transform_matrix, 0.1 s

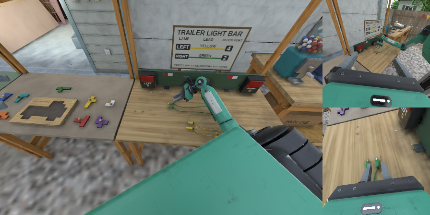R 588 -395 58, 39 61 -69, 84 -54 -1, 28. L 554 240 432, 9 -97 -23, -99 -8 -9, 110. Base. Camera 122 -36 662, 56 -30 -77, -47 -88 0
right matrix: 0.376 0.842 0.386 0.588 0.581 -0.539 0.610 -0.395 0.722 -0.005 -0.692 0.058; gripper: 0.028
left matrix: -0.066 -0.993 0.093 0.554 -0.232 -0.075 -0.970 0.240 0.970 -0.086 -0.226 0.432; gripper: 0.110
base: 0.000 0.000 0.000

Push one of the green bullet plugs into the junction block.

right matrix: 0.381 0.840 0.387 0.591 0.582 -0.543 0.605 -0.389 0.719 -0.005 -0.695 0.046
left matrix: -0.067 -0.993 0.093 0.554 -0.232 -0.075 -0.970 0.240 0.970 -0.087 -0.226 0.432
